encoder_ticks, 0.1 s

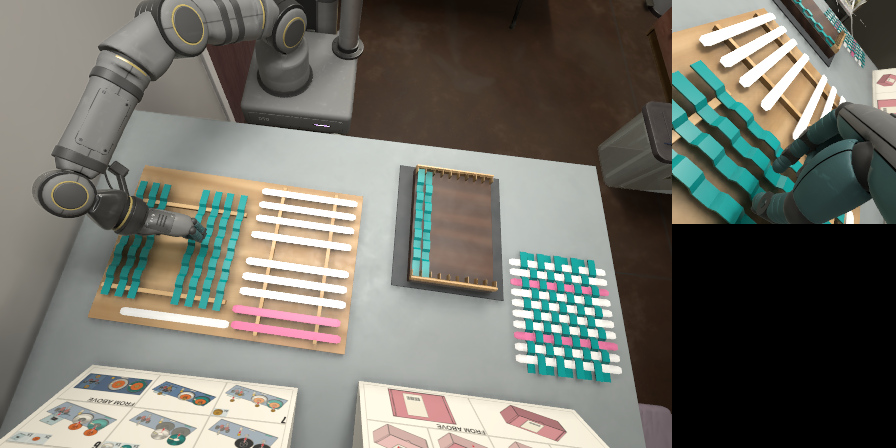R joints 38 56 33 51 9 88 -105, 545 -104 68, 0 1 -100, 4 100 1, 11, tips 12 22 105, 13 56 105, 6 36 62. Torso joints 477. Base. Camera 708 170 690, -33 1 -94, -10 99 5
2481,2683,2424,2624,2155,3051,859,11,12,22,105,13,56,105,6,36,62,477,0,0,2048

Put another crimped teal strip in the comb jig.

2476,2721,2414,2573,2144,3069,844,12,12,23,105,13,57,105,5,37,62,477,0,0,2048
